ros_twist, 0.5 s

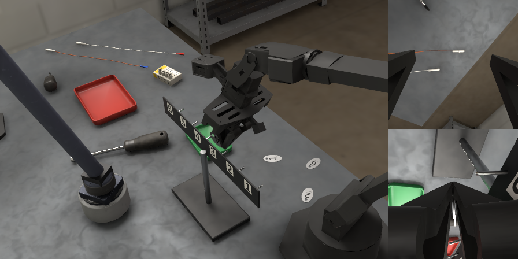R 108 -231 152, -8 33 -94, -93 31 19, 0. L 395 471 248, -5 6 -100, 3 100 6, 66. Camera -507 -517 779, 66 37 -66, 42 -90 -9

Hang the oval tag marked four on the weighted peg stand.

right_twist: {linear: {x: -0.005, y: 0.006, z: 0.002}, angular: {x: 0.00, y: 0.00, z: 0.00}}
right_gripper: {position: 0.000}
left_twist: {linear: {x: 0.000, y: 0.000, z: 0.000}, angular: {x: 0.00, y: 0.00, z: 0.00}}
left_gripper: {position: 0.066}
